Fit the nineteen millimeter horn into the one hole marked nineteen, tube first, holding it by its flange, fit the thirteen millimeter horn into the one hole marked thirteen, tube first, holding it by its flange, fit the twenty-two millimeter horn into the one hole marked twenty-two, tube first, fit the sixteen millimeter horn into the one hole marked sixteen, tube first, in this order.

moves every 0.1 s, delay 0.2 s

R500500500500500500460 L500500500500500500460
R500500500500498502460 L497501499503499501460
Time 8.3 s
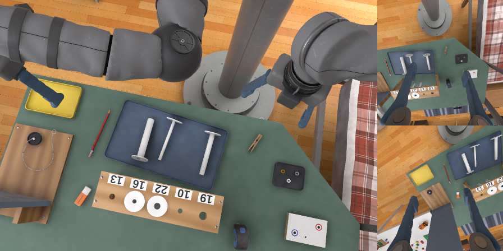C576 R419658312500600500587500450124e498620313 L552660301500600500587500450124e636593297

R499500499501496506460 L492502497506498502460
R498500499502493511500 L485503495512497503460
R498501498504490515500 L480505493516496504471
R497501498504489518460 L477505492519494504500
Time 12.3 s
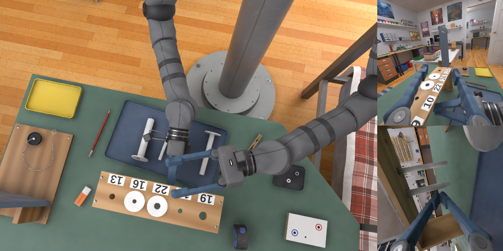C576 R492732252486525404503597524000e482707397 L493687263402500478479526594066e629684319

L489509481511480503500
L490508481511480501500
L491509481512481500500
L492509481511481497500
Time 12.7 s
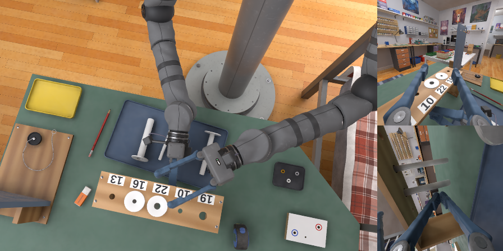C576 R492732251488524404503597524000e482707395 L489691256411501455456511589066e624683319

L493509483511481496500
L493507486509483494500
L494506489508485494500
L495504492506489494500
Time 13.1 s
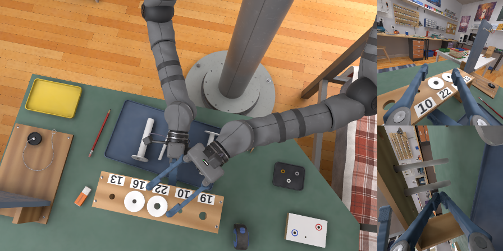C576 R492732251488524404503597524000e482707395 L486694250423510436436500577066e617677314

L497503494504491496500
L498501496502495497500
hold
hold
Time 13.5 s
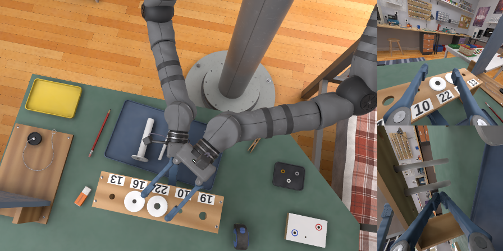C576 R492732251488524404503597524000e482707395 L484695247434519428426500568066e609675313

L500500500500499500500
hold
hold
hold
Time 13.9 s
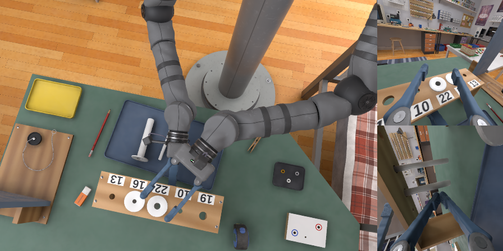C576 R492732251488524404503597524000e481707395 L484695247435520427425500567066e608674313

R496499496
R492498491 L500501500
R489497488 L500507500
R490497488 L500514500
R491497490 L500517501
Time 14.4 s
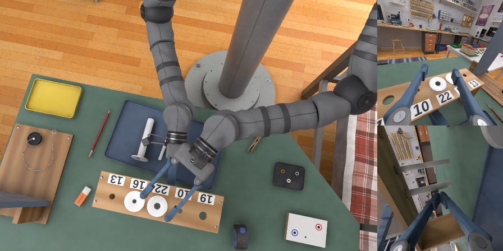C576 R491731250488524404503597524000e481706394 L484695246435520427425500566066e608675314

R492497491 L500516501
R494498494 L500513500
L500511500
L500507500
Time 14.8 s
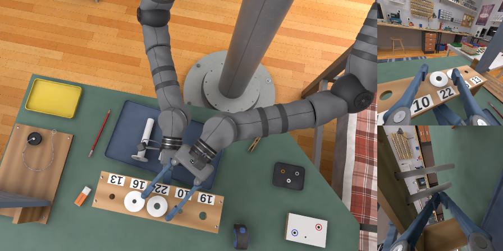C576 R487730246488524404503597524000e478705390 L484700247435520427425500566066e607677316

hold
hold
L500500500500500500478
hold
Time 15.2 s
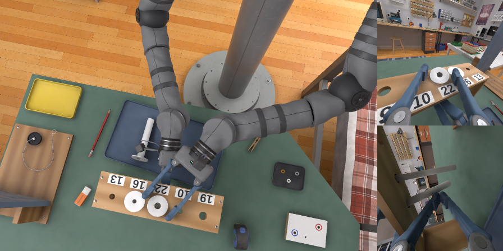C576 R487730245488524404503597524000e478705389 L484703247435520427425500566066e606678317

hold
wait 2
L500500500
R501500501 L500499500
R506502506 L500493500502500498500
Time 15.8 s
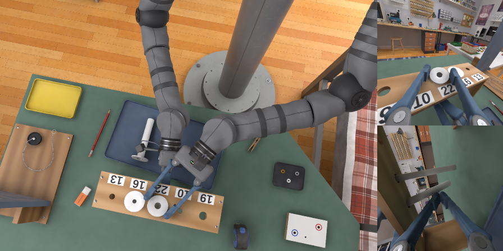C576 R487730245488524404503597524000e478705389 L484703247435520427425500566054e606678317

R512504513 L500487500505500496500
R514504515 L500484499509500492500
R511503514 L498483498511500490500
R501502511500503500500 L498482498510500490500
